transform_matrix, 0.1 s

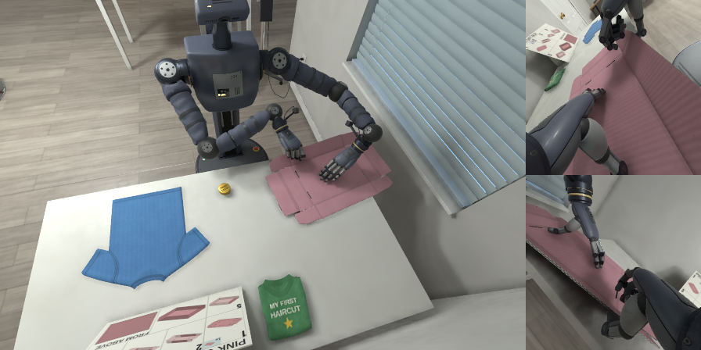R 434 222 824, 34 11 -94, 89 29 35, 24, tips 16 20 106, 16 74 108, 6 43 74, -10 40 66, -22 39 60. L 510 399 785, 0 1 -100, -29 96 1, 96, tips 13 37 106, 22 -136 105, 2 -144 106, -16 -137 106, -36 -122 88. Base. Camera 987 -128 1677, -50 18 -85, 27 96 5
right matrix: -0.313 0.888 0.337 0.434 0.950 0.294 0.106 0.222 -0.005 0.353 -0.935 0.824; gripper: 0.024; thumb: 0.016 0.020 0.106; index: 0.016 0.074 0.108; middle: 0.006 0.043 0.074; ring: -0.010 0.040 0.066; little: -0.022 0.039 0.060
left matrix: -0.957 -0.289 0.000 0.510 -0.289 0.957 0.007 0.399 -0.002 0.007 -1.000 0.785; gripper: 0.096; thumb: 0.013 0.037 0.106; index: 0.022 -0.136 0.105; middle: 0.002 -0.144 0.106; ring: -0.016 -0.137 0.106; little: -0.036 -0.122 0.088
base: 0.000 0.000 0.000

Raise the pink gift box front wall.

right matrix: -0.305 0.906 0.294 0.447 0.952 0.291 0.090 0.225 -0.004 0.308 -0.951 0.829; gripper: 0.022; thumb: 0.017 0.022 0.105; little: -0.021 0.039 0.060
left matrix: -0.962 -0.273 -0.013 0.507 -0.273 0.962 0.019 0.399 0.008 0.022 -1.000 0.779; thumb: 0.015 0.036 0.106; index: 0.026 -0.132 0.109; middle: 0.011 -0.140 0.109; ring: -0.016 -0.136 0.106; little: -0.037 -0.122 0.087
